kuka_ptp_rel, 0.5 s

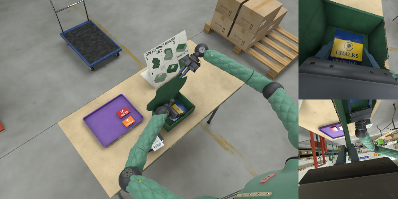R joints 50 47 -43 83 -68 79 112, 865 -295 287, -1 82 -57, -100 -1 0, 14. L joints 62 16 -92 78 -81 33 -46, 776 -227 34, 1 -77 -64, -100 -1 0, 89. Torso joints 795. Base. Camera 335 470 1393, 39 -37 -84, -65 -76 3

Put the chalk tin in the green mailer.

R: PTP_REL {A1 -0.01, A2 -0.24, A3 -0.17, A4 0.10, A5 -0.18, A6 -0.26, A7 0.19}
L: PTP_REL {A1 -0.48, A2 -0.24, A3 0.15, A4 -0.71, A5 0.29, A6 0.02, A7 -0.84}
L: GRIP(79.0)
